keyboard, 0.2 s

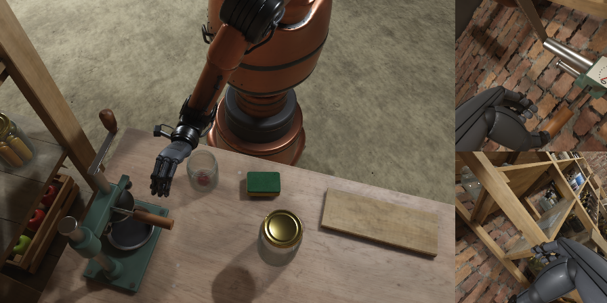R -241 548 775, -6 3 -100, -100 1 6, 81, tips 13 -10 103, 18 89 104, 3 90 105, -11 90 102. L -155 762 362, -23 50 -83, 14 87 48, 31, tips 12 -18 105, 18 -61 105, 3 -62 105, -10 -63 102. Camera 1911, -1 86 51, 100 1 0

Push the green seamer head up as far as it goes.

L> a8 f15 s31
